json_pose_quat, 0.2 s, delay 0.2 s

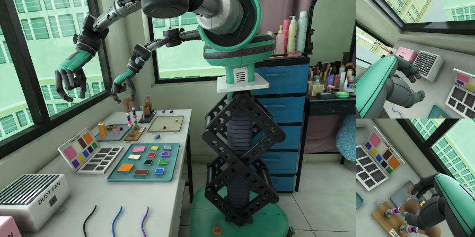R 483 83 195, 1 -2 -100, 93 38 0, 41, tips 15 18 124, 24 75 126, 6 75 125, -10 40 63, -22 40 56. L 501 378 286, 0 0 -100, -50 -87 0, 24, tips 15 -27 125, 24 -67 126, 6 -67 125, -10 -40 66, -21 -39 60. Base. Camera 59 938 414, 20 -92 -34, -98 -18 -8
{"right": {"position": [0.483, 0.083, 0.195], "rotation": [0.009, 0.558, 0.830, -0.005], "gripper": 0.041, "thumb": [0.015, 0.018, 0.124], "index": [0.024, 0.075, 0.126], "middle": [0.006, 0.075, 0.125], "ring": [-0.010, 0.040, 0.063], "little": [-0.022, 0.040, 0.056]}, "left": {"position": [0.501, 0.378, 0.286], "rotation": [0.002, -0.966, 0.257, -0.002], "gripper": 0.024, "thumb": [0.015, -0.027, 0.125], "index": [0.024, -0.067, 0.126], "middle": [0.006, -0.067, 0.125], "ring": [-0.010, -0.040, 0.066], "little": [-0.021, -0.039, 0.060]}, "base": [0.000, 0.000, 0.000]}

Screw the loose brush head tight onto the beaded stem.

{"right": {"position": [0.483, 0.081, 0.193], "rotation": [0.002, 0.232, 0.973, -0.010], "gripper": 0.042, "ring": [-0.010, 0.041, 0.066], "little": [-0.022, 0.040, 0.058]}, "left": {"position": [0.501, 0.378, 0.287], "gripper": 0.025, "ring": [-0.010, -0.040, 0.065]}}
